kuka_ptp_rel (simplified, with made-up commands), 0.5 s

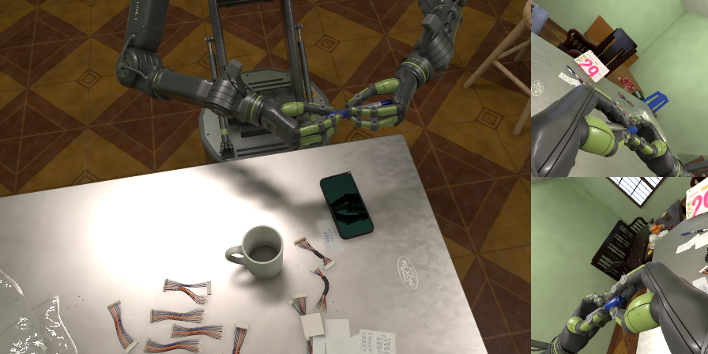R joints 48 22 -46 92 -109 20 -109, 576 63 964, -2 100 3, 100 2 -1, 0, tips 15 38 123, 27 57 126, 6 50 123, -10 43 56, -22 42 51. L joints 44 43 -35 97 98 -31 50, 573 103 972, 2 -99 -11, -100 -2 0, 3, tips 16 -37 123, 23 -52 124, 7 -59 125, -10 -43 56, -22 -42 51. Torso joints 289. Camera 1113 -129 1689, -51 5 -86, 16 99 -4

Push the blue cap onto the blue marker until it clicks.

R: PTP_REL {A1 -0.18, A2 1.85, A3 -0.27, A4 0.51, A5 3.32, A6 -0.65, A7 -2.32}
R: GRIP(0.0)
R: SET_thumb({thumb_x -0.2, thumb_y -0.8, thumb_z 1.0})
R: SET_index({index_x -0.7, index_y -2.3, index_z -1.0})
L: GRIP(0.0)
L: SET_thumb({thumb_x -0.4, thumb_y -1.3, thumb_z 0.0})
L: SET_middle({middle_x -0.4, middle_y 1.1, middle_z -0.4})
